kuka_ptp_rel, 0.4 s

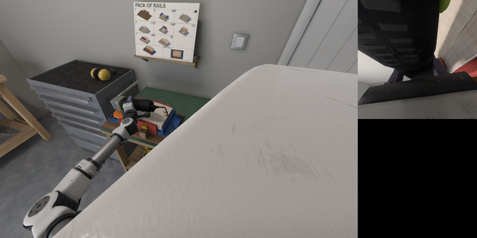R joints -17 67 89 94 11 -37 4, 851 -427 185, 76 -65 -10, -15 -3 -99, 61. Torso joints 667. Base. Head -52 42. Camera 223 -66 665, 46 -58 -67, -79 -62 0

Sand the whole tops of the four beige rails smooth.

PTP_REL {A1 0.09, A2 -1.00, A3 0.65, A4 2.78, A5 2.78, A6 -2.85, A7 -0.14}
GRIP(50.8)
